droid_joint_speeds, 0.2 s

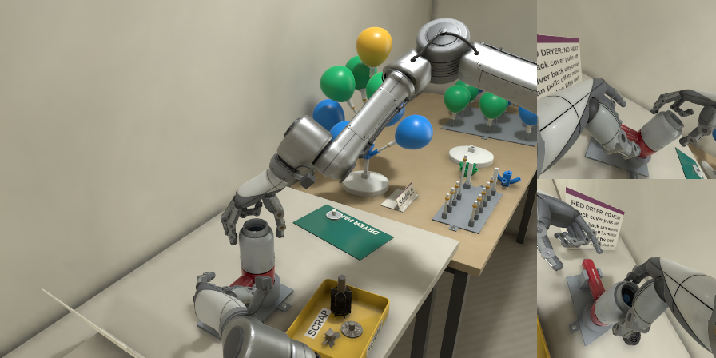R joints 102 36 -106 99 64 -37 67, 690 59 167, 0 -2 -100, 79 61 -1, 81, tips 11 2 134, 26 100 136, 7 100 136, -11 44 71. L joints 17 52 -33 118 17 -27 114, 646 186 152, 32 -88 -34, -94 -34 0, 55, tips 11 -2 134, 16 -100 135, 6 -47 80, -11 -44 71. Torso joints 695. Base. Camera 158 702 735, 54 -70 -46, -80 -59 -4

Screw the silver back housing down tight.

[0.20, -0.03, -0.16, -0.30, 1.79, 0.81, -2.60, 0.22, 0.000, 0.000, 0.000, 0.000, 0.000, 0.000, 0.000, 0.000, 0.000, 0.000, 0.000, 0.000, 0.01, 0.00, 0.00, 0.00, 0.00, -0.01, 0.00, 0.47, 0.000, 0.000, 0.000, 0.000, 0.000, 0.000, 0.000, 0.000, 0.000, 0.000, 0.000, 0.000, -0.002, 0.000, 0.000, 0.00]
